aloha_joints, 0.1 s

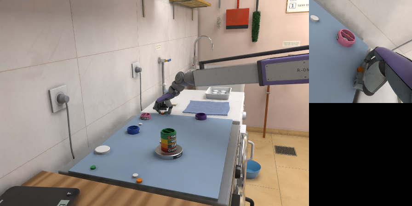R joints 12 80 302 21 -47 -35, 910 -119 856, 0 0 -100, 97 23 0, 2, tips 17 33 103, 18 64 104, 6 35 84, -8 31 76, -18 32 68. Torso joints 699. Base. Camera 162 930 1307, 58 -76 -28, -80 -60 -4
[0.209, 1.388, 0.302, 0.362, -0.818, -0.614, 0.02, 0.017, 0.033, 0.103, 0.018, 0.064, 0.104, 0.006, 0.035, 0.084, -0.008, 0.031, 0.076, -0.018, 0.032, 0.068, 0.699, 0.000, 0.000, 0.000]

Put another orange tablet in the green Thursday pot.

[0.205, 1.397, 0.297, 0.354, -0.827, -0.604, 0.00, 0.018, 0.034, 0.103, 0.019, 0.061, 0.104, 0.006, 0.034, 0.081, -0.008, 0.030, 0.072, -0.017, 0.032, 0.066, 0.699, 0.000, 0.000, 0.000]
